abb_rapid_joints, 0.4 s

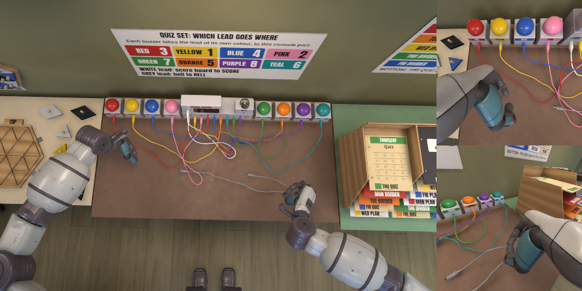R joints 95 70 -100 129 24 -76 136, 628 -314 109, 33 25 -91, 60 -80 0, 0, tips 25 46 134, 28 63 136, 9 56 79. L joints 100 55 -90 80 93 -76 59, 743 346 119, -49 -45 -75, -66 -36 65, 10, tips 24 -36 133, 26 -80 135, 9 -55 93. Torso joints 492. Base. Camera 558 -4 1236, 22 0 -98, 2 -100 1
T_ROB_R: MoveAbsJ [94.8,69.6,-100.1,128.7,23.7,-76.1,136.1], vmax, fine, tool0;
T_ROB_R: g_MoveTo 0.0;
T_ROB_R: Set_thumb [24.8,46.2,133.6];
T_ROB_R: Set_index [27.9,63.0,135.9];
T_ROB_R: Set_middle [8.6,56.3,78.7];
T_ROB_L: MoveAbsJ [100.3,54.6,-90.1,80.3,92.5,-75.7,59.1], vmax, fine, tool0;
T_ROB_L: g_MoveTo 10.4;
T_ROB_L: Set_thumb [24.3,-36.4,133.0];
T_ROB_L: Set_index [26.0,-79.8,135.2];
T_ROB_L: Set_middle [8.8,-54.6,92.6];
Set_torso [491.7];
Set_base [0.0,0.0,0.0];

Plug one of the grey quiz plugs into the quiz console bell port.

T_ROB_R: MoveAbsJ [96.1,71.9,-101.2,130.5,24.0,-78.6,139.0], vmax, fine, tool0;
T_ROB_R: Set_thumb [24.9,51.0,130.9];
T_ROB_R: Set_index [29.4,57.7,132.4];
T_ROB_R: Set_middle [8.6,56.4,78.7];
T_ROB_L: MoveAbsJ [100.3,54.7,-90.1,80.4,92.5,-75.7,59.2], vmax, fine, tool0;
T_ROB_L: g_MoveTo 10.9;
T_ROB_L: Set_thumb [24.0,-35.6,133.0];
T_ROB_L: Set_index [25.5,-80.0,135.7];
T_ROB_L: Set_middle [8.8,-54.6,92.7];
